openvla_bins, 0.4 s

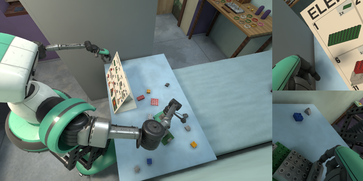R 168 250 916, 2 52 85, -83 49 -28, 39, tips 15 10 124, 15 84 125, 6 45 63, -10 43 56, -22 42 50. L -263 -274 1157, 2 53 85, -87 43 -25, 14, tips 15 -27 124, 15 -67 125, 7 -43 74, -10 -40 66, -21 -39 60. Base. Camera 1697, -3 -53 -85

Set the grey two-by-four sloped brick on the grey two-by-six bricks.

122 118 106 128 128 128 119 128 121 128 128 135 128 128 128 129 128 128 128 128 128 128 128 128 128 128 128 128 36 128 128 128 128 128 128 128 128 128 128 128 128 128 128 128 128 128 128
